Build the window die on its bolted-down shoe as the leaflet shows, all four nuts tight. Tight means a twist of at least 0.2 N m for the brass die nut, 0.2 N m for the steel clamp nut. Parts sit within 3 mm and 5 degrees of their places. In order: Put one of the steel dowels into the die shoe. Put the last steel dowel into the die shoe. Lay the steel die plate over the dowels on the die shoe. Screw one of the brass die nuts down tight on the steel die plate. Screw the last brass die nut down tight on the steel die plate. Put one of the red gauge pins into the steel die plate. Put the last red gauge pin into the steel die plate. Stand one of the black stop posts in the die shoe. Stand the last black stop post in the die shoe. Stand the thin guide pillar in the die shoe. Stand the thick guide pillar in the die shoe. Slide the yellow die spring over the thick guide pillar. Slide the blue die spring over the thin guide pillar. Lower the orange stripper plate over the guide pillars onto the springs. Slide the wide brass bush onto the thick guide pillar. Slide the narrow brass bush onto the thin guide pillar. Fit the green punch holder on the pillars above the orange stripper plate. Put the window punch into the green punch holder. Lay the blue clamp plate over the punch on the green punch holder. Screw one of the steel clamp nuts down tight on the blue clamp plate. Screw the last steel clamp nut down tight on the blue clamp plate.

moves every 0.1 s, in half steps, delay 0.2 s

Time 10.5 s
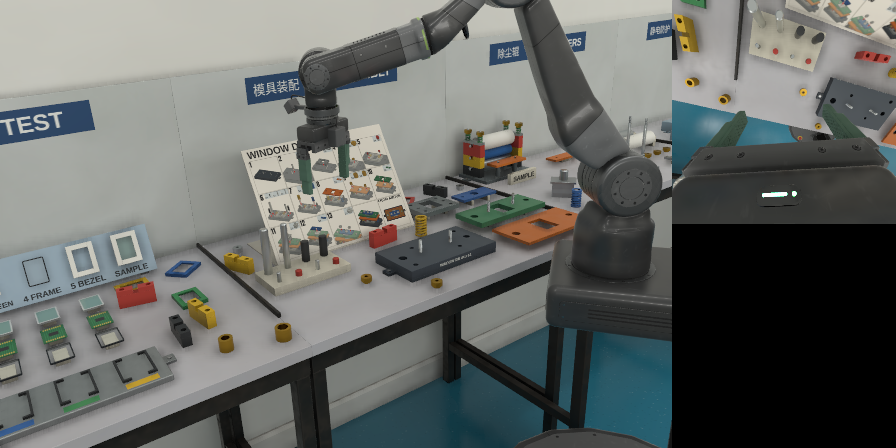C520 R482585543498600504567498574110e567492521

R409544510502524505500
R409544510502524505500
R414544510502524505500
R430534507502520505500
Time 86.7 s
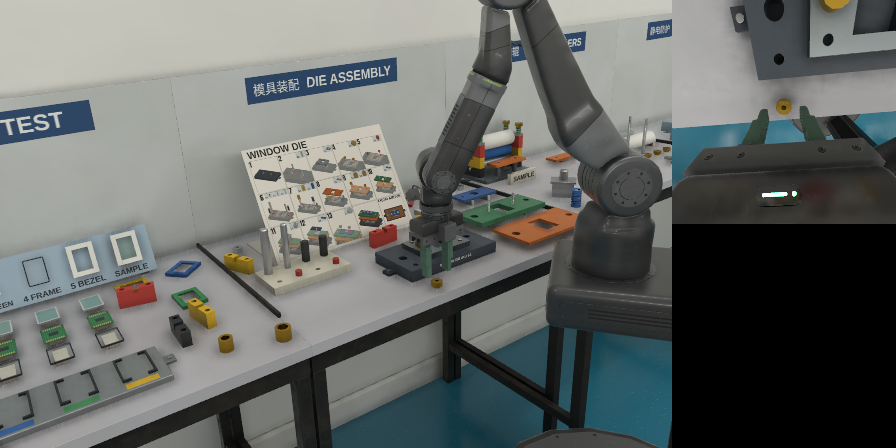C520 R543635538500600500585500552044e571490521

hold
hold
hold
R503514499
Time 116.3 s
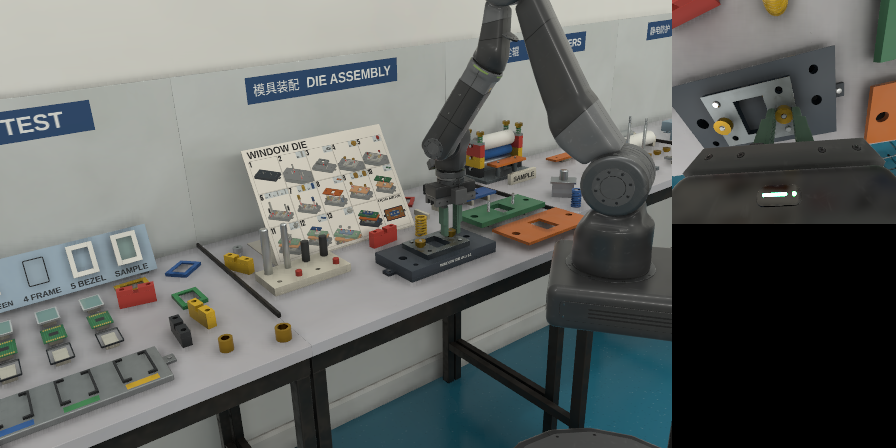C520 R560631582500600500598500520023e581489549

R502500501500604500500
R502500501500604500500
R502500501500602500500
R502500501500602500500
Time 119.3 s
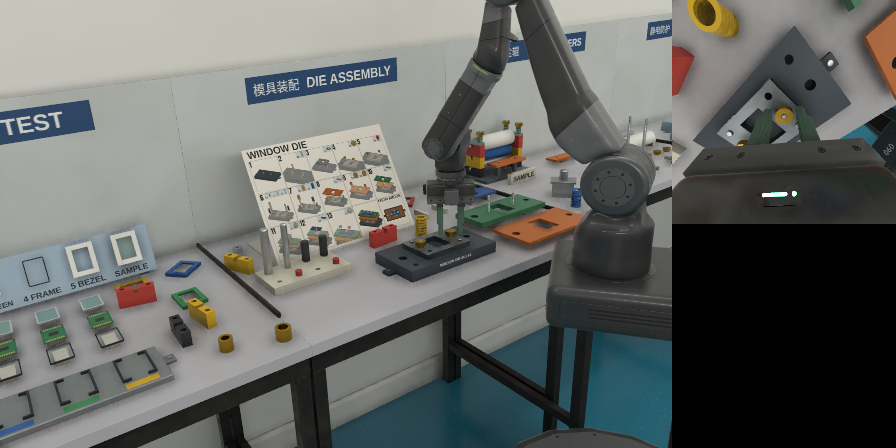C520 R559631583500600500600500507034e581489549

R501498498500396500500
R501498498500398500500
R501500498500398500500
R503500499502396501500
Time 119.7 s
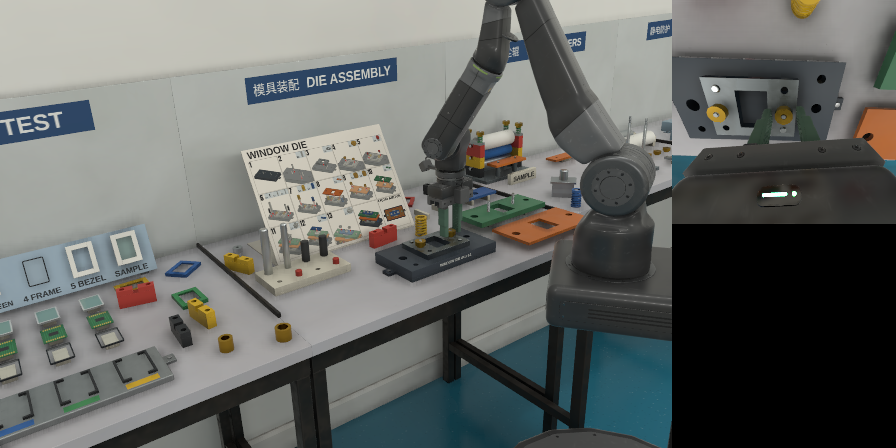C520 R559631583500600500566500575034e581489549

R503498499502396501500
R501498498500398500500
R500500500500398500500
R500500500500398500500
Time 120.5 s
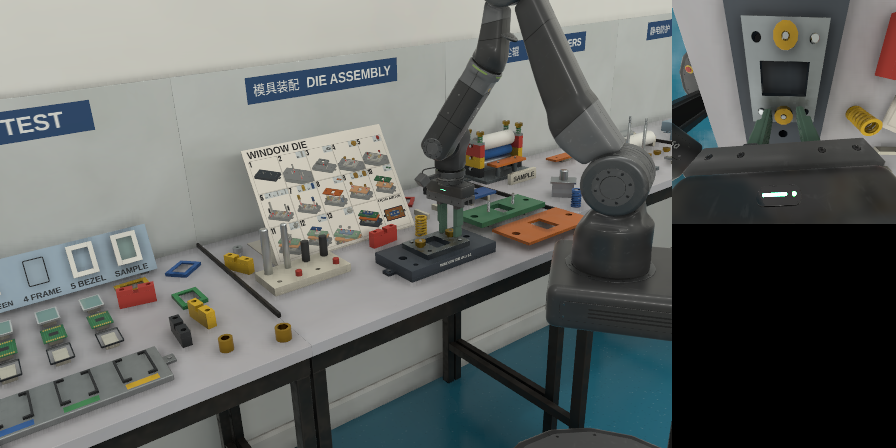C520 R559631583500600499424500566034e581489549

R501498498500396500500
R500498500500396500500
R502500501500406500500
R503500499500442500500
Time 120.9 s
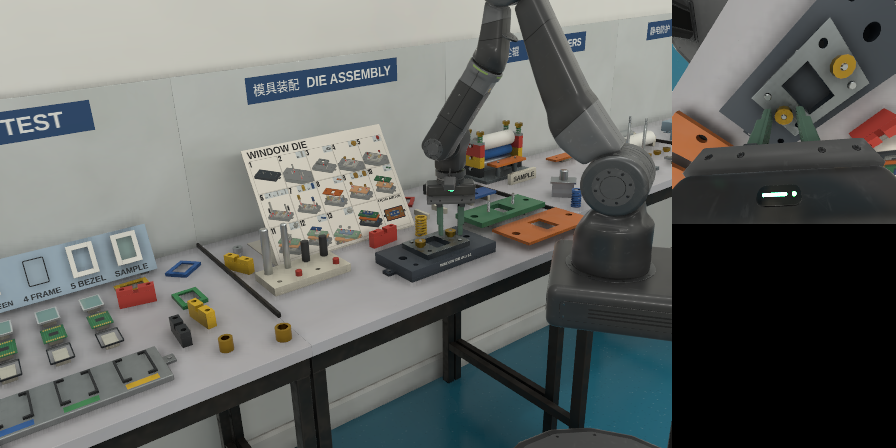C520 R560631583500600500400500493034e581489549

R501498498500480500500
R501498498
R501498498500500500466
hold
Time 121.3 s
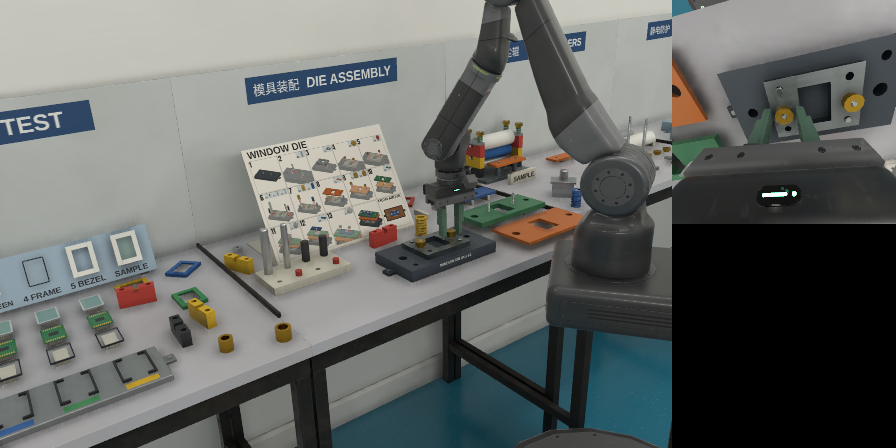C520 R560631583500600500409500458034e581489549

hold
hold
hold
hold
hold
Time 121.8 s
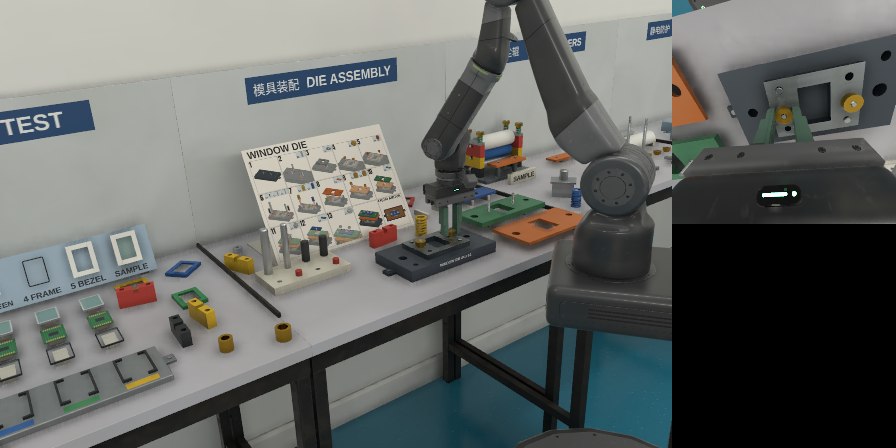C520 R560631583501600500409500458023e581489549

hold
R500500500500544500500
R500500500500588500500
R500500500500602500500
R500500500502602501500
R500500500502602501500
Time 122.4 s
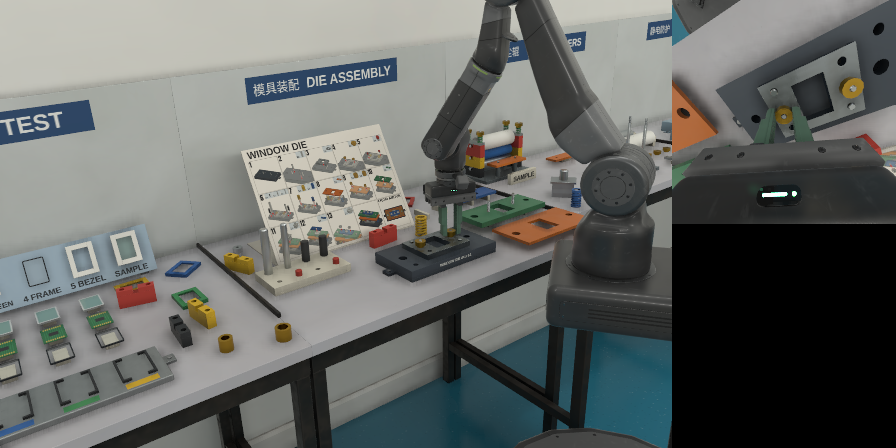C520 R560631583500600500400500499023e581489549

R501500498500602500500
R501500498500604500500
R501500498500604500500
R500500500500602500500
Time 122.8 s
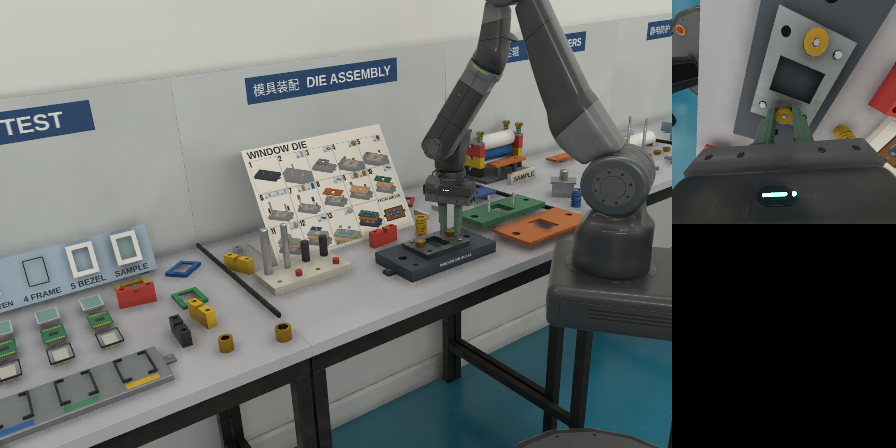C520 R560631583500600500428500570023e581489549

R500500500500602500500
R500500500500604500500
R501500498500604500500
R501500498500604500500
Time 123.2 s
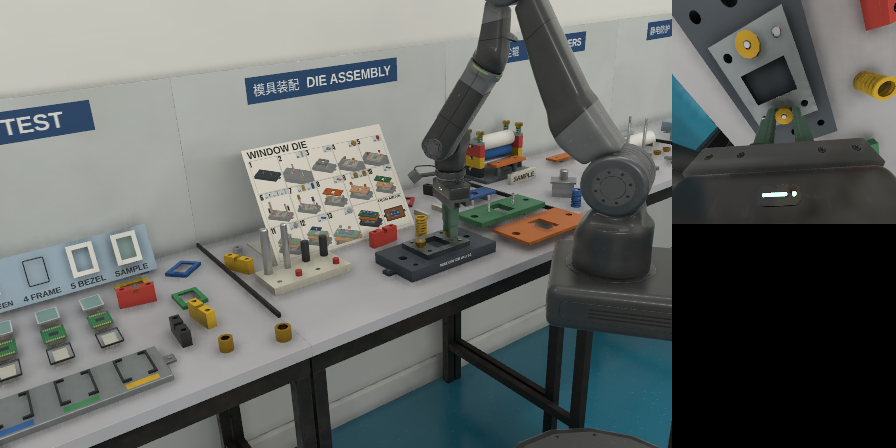C520 R560631583500600500499500600023e581489549

R501500498500602500500
R501500498500602500500
R501500498500604500500
R500500500500604500500
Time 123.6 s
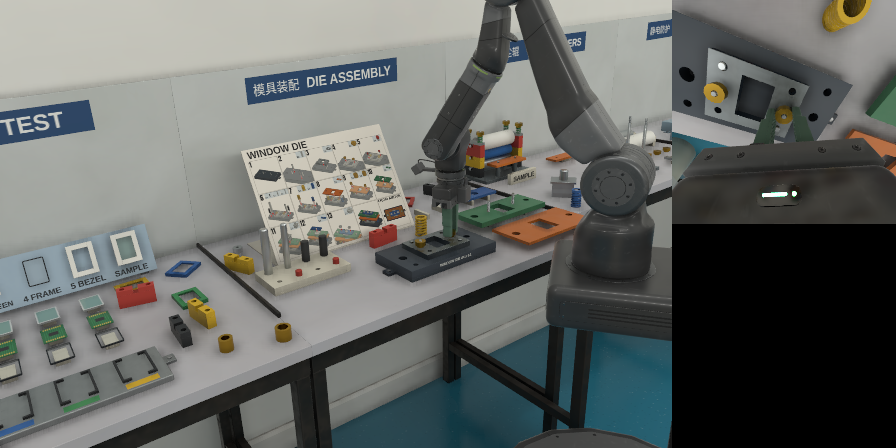C520 R560631583500600500570500572023e581489549

R500500500500602500500
R501500498500602500500
R501500498500604500500
R501500498500604500500
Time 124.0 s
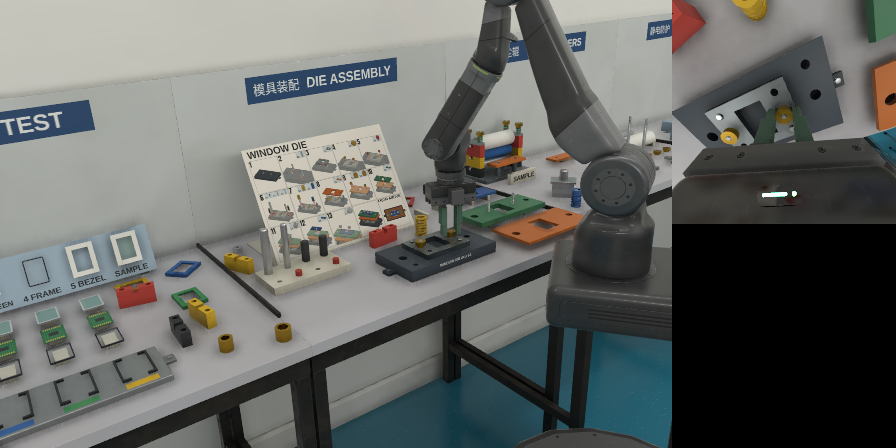C520 R560631583500600500600500501023e581489549

R501500498500602500500
R501500498500602500500
R500500500500604500500
R500500500500604500500
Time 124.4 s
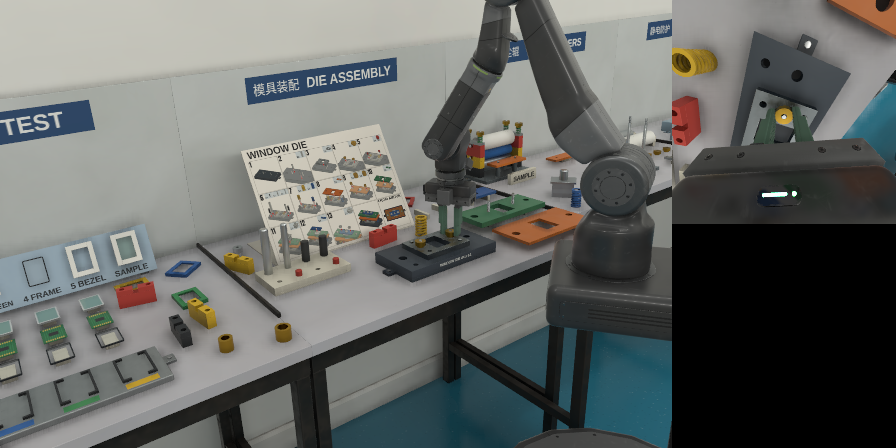C520 R560631583500600500572500430023e581489549

R500500500500604500500
R501500498500602500500
R501500498500596500500
R501500498500560500500
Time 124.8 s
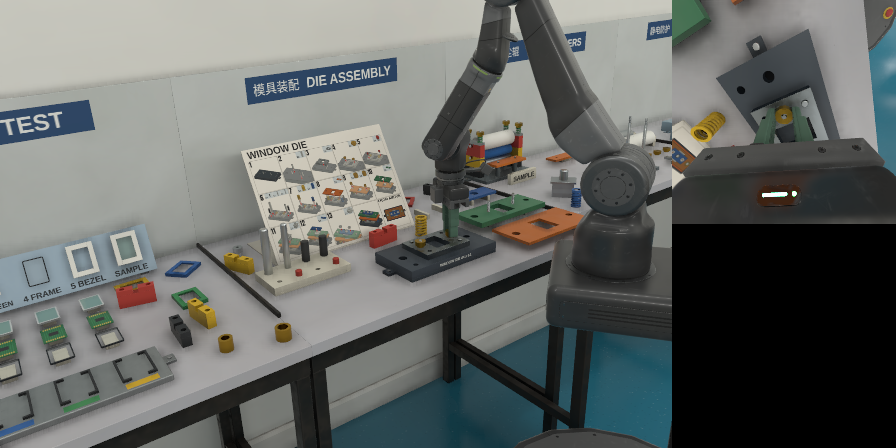C520 R560631583500600500501500400023e581489549

R500500500500520500500
hold
hold
R500500500500500500511
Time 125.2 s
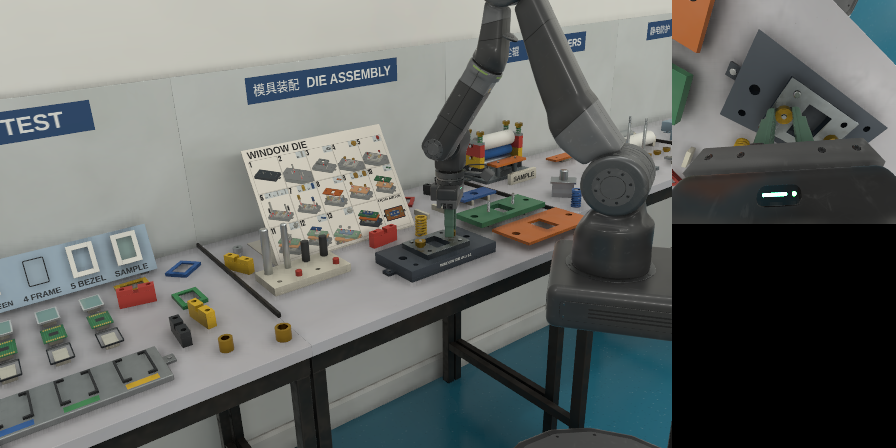C520 R560631583500600500465500406023e581489549

hold
hold
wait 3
R503498499500476500500
R503498499500436500500
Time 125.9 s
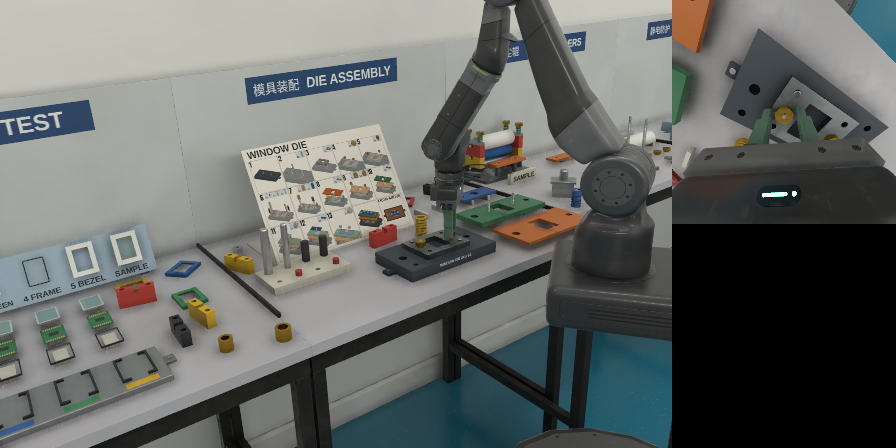C520 R559631583500600500465500406034e581489549

R501500498500408500500
R501500498500398500500
R501498498500396500500
R503498499500396500500
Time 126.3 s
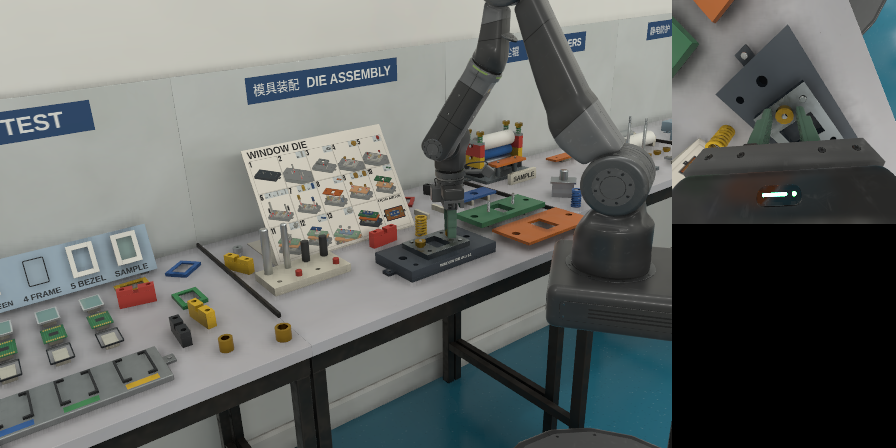C520 R559631583500600500516500401034e581489549

R503500499500398500500
R501500498500398500500
R501498498500396500500
R501498498500396500500
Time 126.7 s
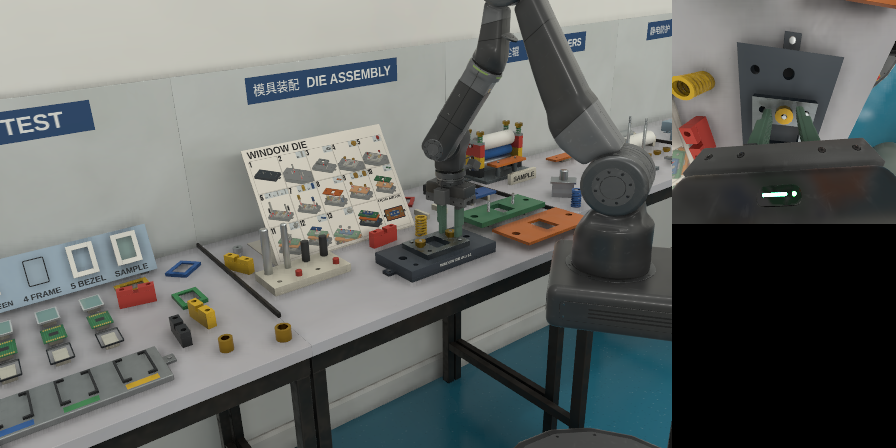C520 R560631583500600500581500442034e581489549

R502500501500398500500
R502500501500398500500
R501498498500398500500
R501498498500396500500
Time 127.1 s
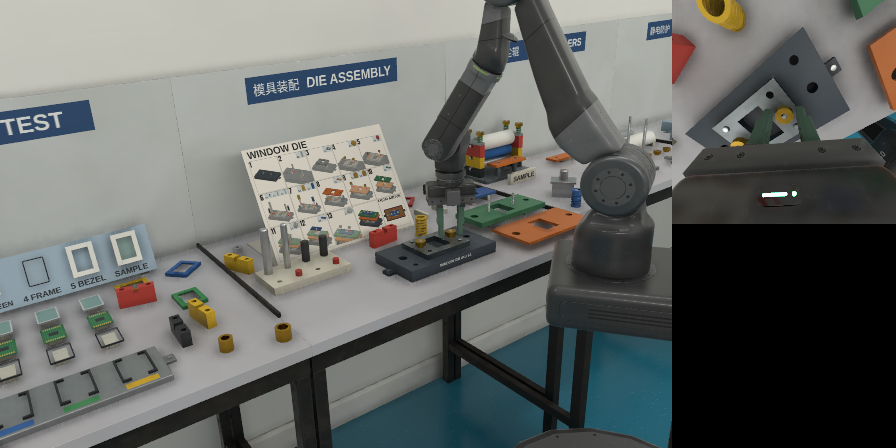C520 R560631583500600500599500516034e581489549

R501500498500396500500
R501500498500398500500
R501498498500420500500
R502498501500462500500
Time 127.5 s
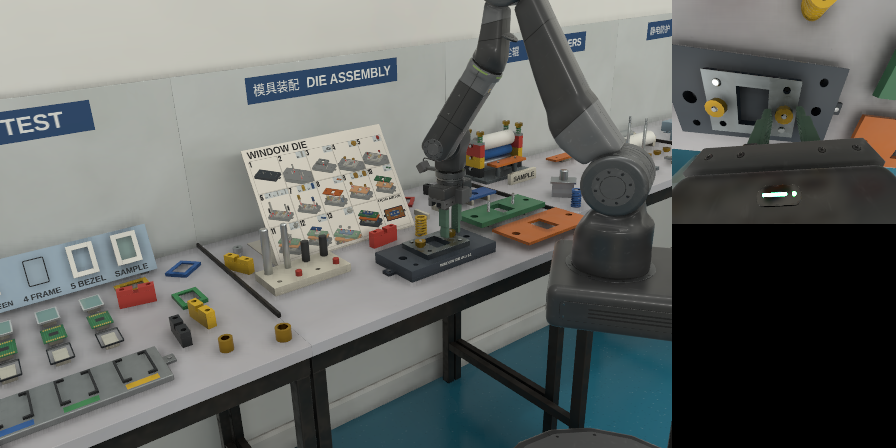C520 R560631583500600500558500581034e581489549

hold
hold
R501500498500500500466
hold
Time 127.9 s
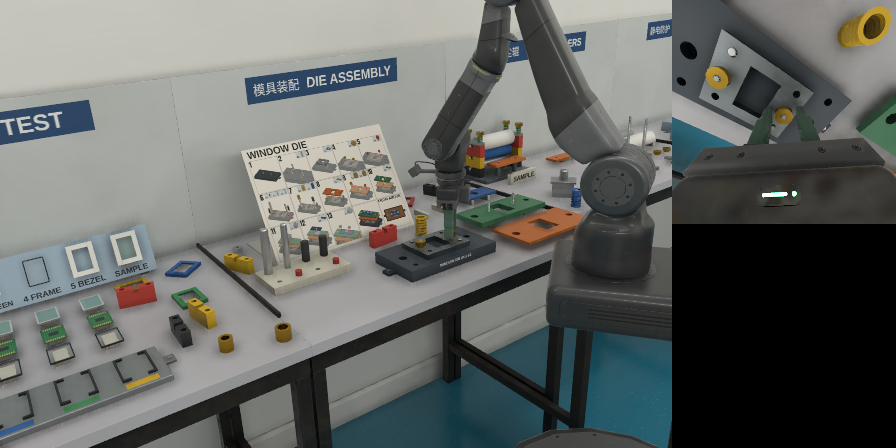C520 R560631583500600500535500594034e581489549

R501498498
hold
hold
hold
hold
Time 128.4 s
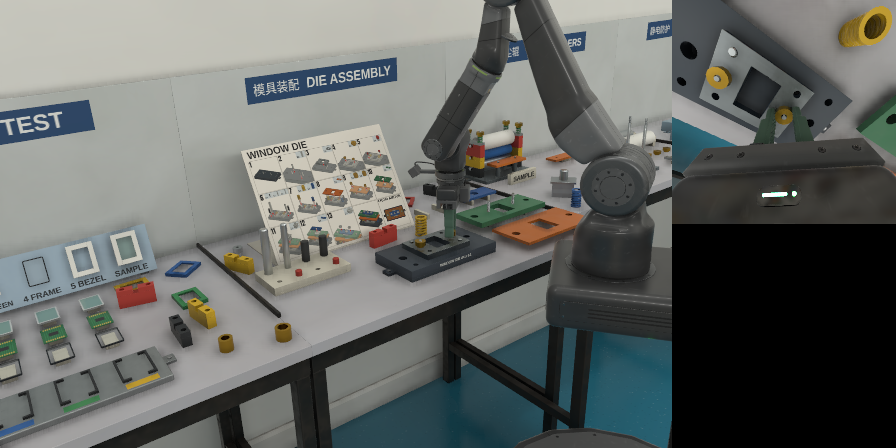C520 R559631583500600500535500594023e581489549

hold
R503498499500546500500
R503498499500586500500
R503498499500562500500
R501498498500522500500
hold
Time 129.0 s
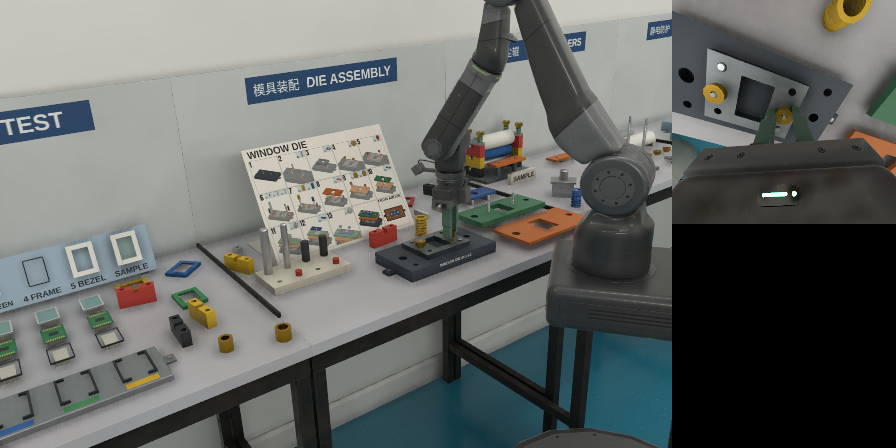C520 R560631583500600500566500575023e581489549

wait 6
R501498498500502500511
hold
hold
hold
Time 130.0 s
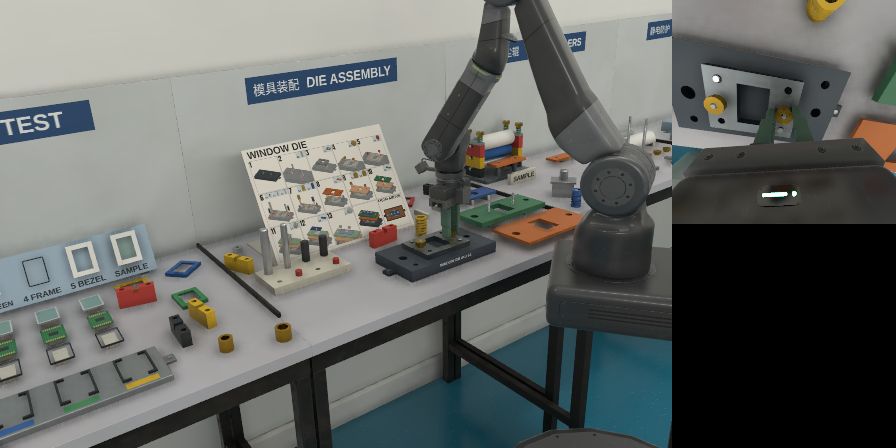C520 R560631583500600500569500572023e581489549

hold
hold
hold
hold
hold
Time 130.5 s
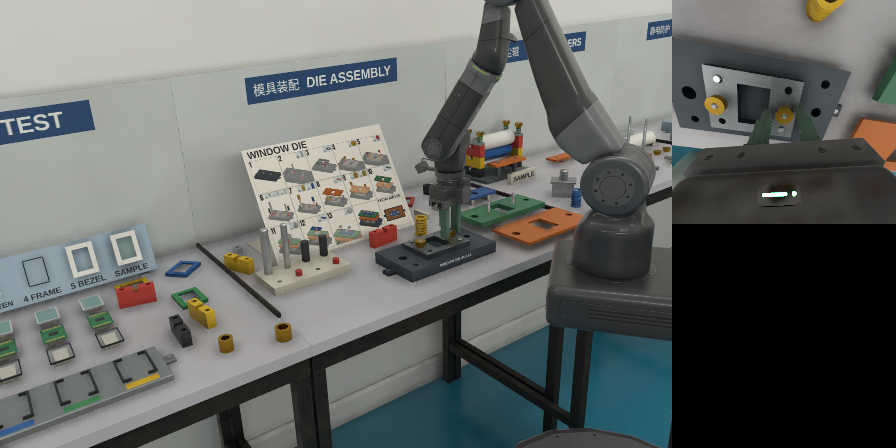C520 R560631583500600500570500572034e581489549

hold
hold
R503500499
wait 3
R498456499
R491416497
R465420490502504501500
R436452484500508500497
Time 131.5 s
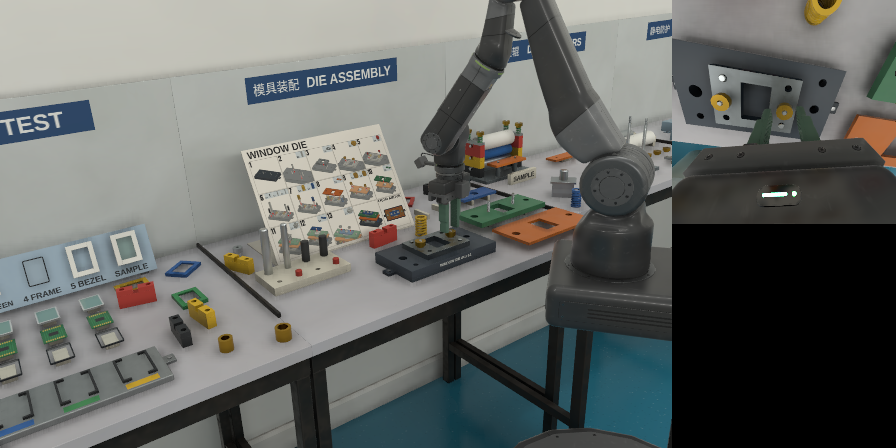C520 R559622582500600500570500572034e588484544

R411482481500508500500
R403502480500510500500
R402512478499510502500
R404512478499510502500
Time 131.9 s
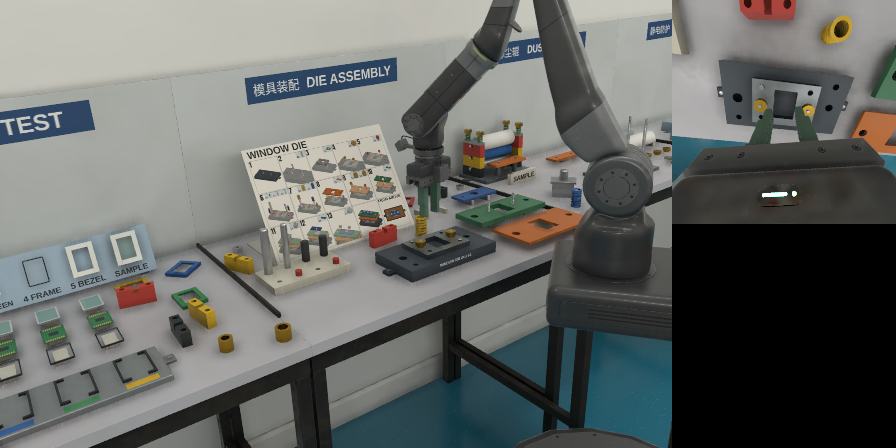C520 R541616579501600500574499567031e583485540

R404512478499510502500
R404512478499510502500
R404512478500510500500
R406512479500510500497
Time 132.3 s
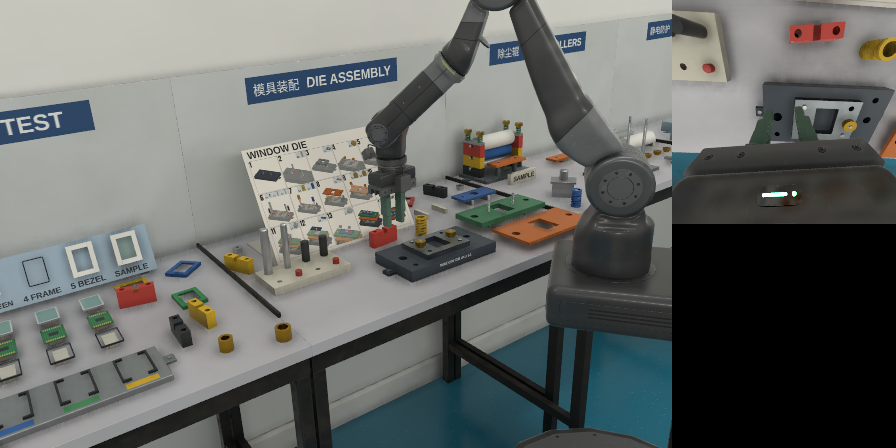C520 R519619574500600500579500561031e570492538

R405512481499510502500
R409514480499510502500
R421526483499508502500
R441536487499506502500
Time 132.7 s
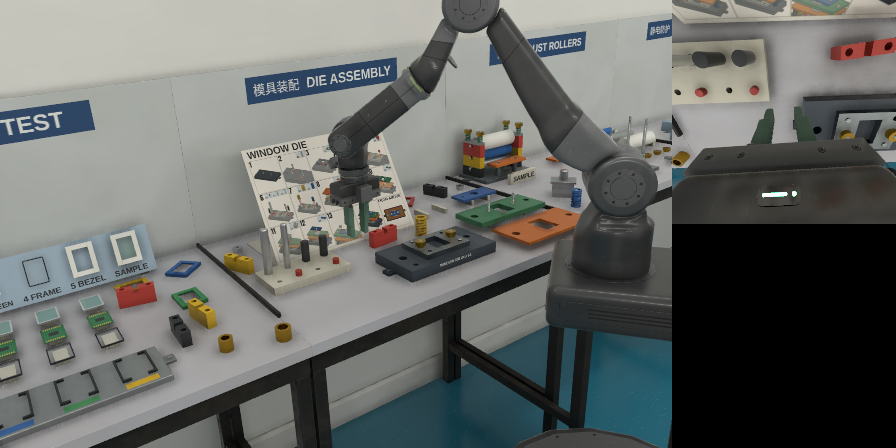C520 R498623570501600500584500554028e558501537

R467536492
R489528496
R500514500
hold
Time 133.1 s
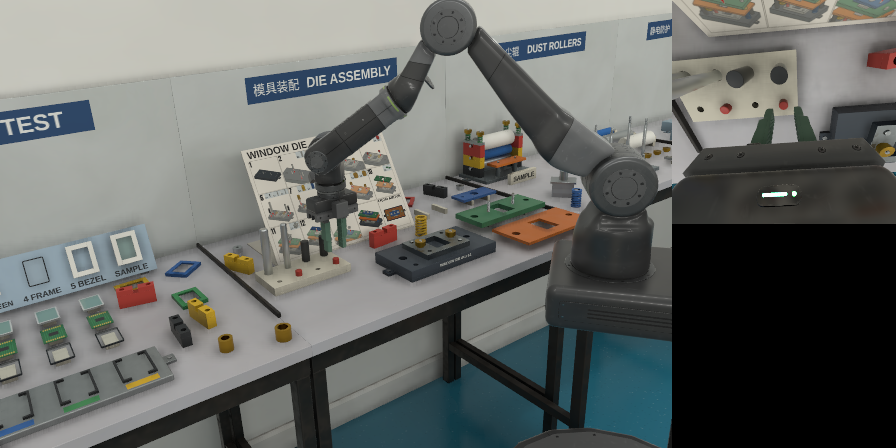C520 R489630568500600500585500552028e550508537

R502498501
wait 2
R502514501
R502528501
R503530499
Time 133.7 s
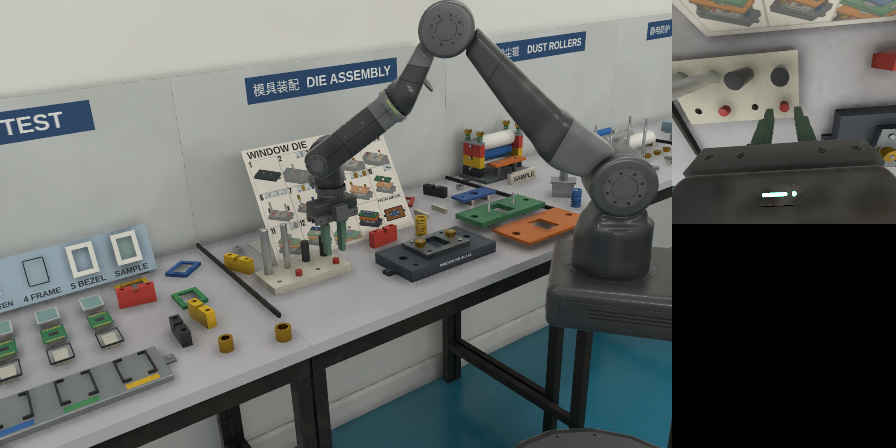C520 R489631568500600500585500552028e549509537

R503524499
R503514499
R502504501
hold
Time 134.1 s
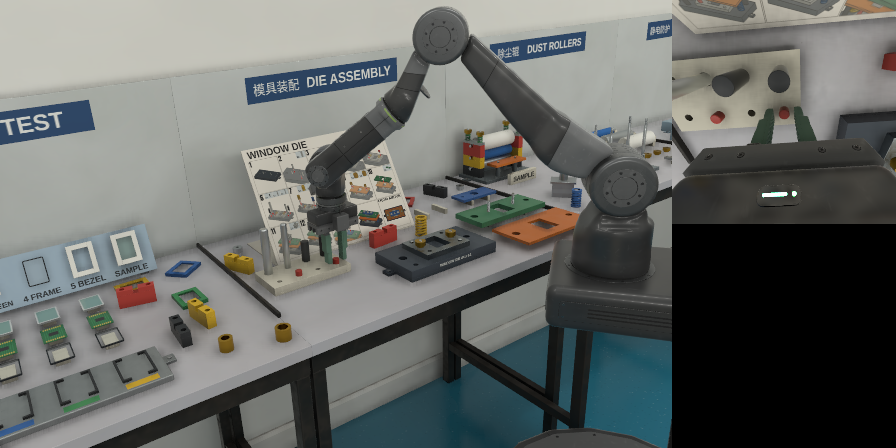C520 R489637568500600500585500552028e547512538

R502498501500500500472
hold
hold
hold
hold
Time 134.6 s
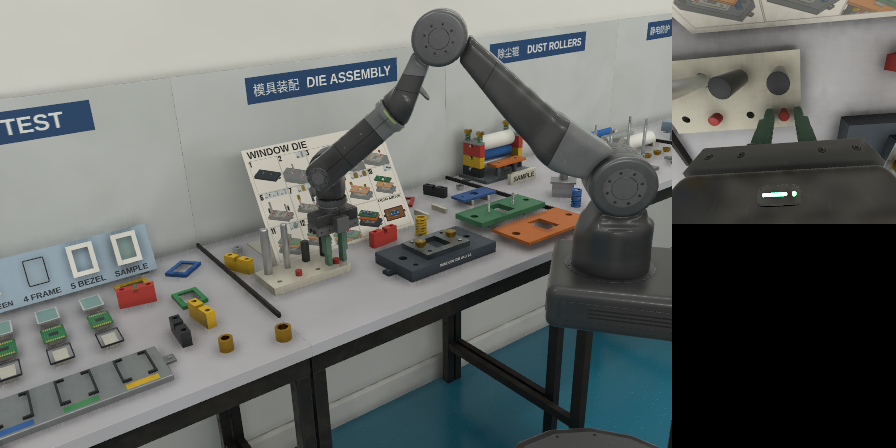C520 R489638568500600500585500552023e546512538

hold
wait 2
R503490499
R503482499
R502470501
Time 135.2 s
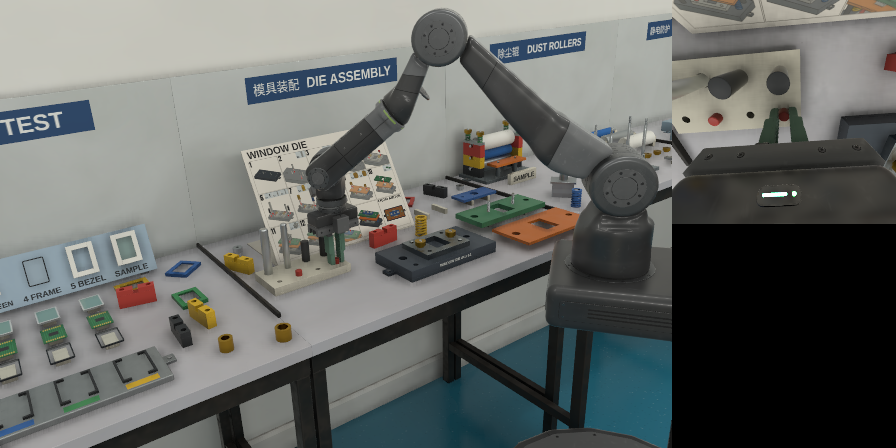C520 R489637568500600500585500552014e547512538

R506460502
R529456508
R558460516
R580470526
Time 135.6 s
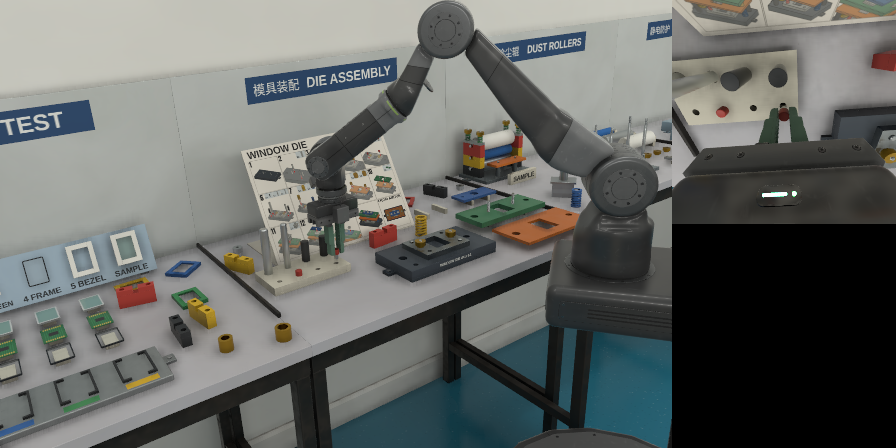C520 R492630568500600500585500552014e551507537

R591482530
R597488530
R599488531
R597488530
